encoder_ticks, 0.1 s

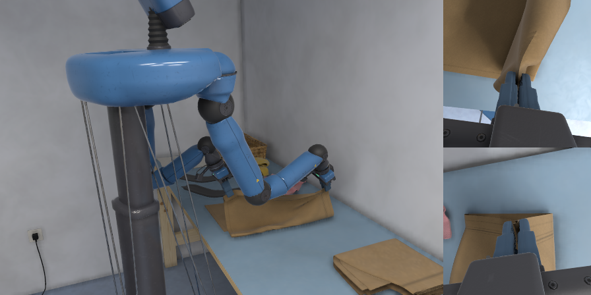R joints 7 19 91 13 -79 11, 661 -235 141, 53 17 -83, -19 -93 -31, 8. L joints -56 -11 138 -10 -108 30, 286 -26 171, 31 -17 -93, -38 -93 4, 6. Torso joints 737. Base. Camera -695 -1131 788, 63 73 -28, 75 -66 -5
2125,2267,3085,2199,1148,2169,8,1411,1925,3616,1936,818,2386,6,737,0,0,2048

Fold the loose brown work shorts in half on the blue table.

2141,2262,3091,2207,1144,2154,6,1386,1939,3604,1927,814,2407,6,737,5,10,2048
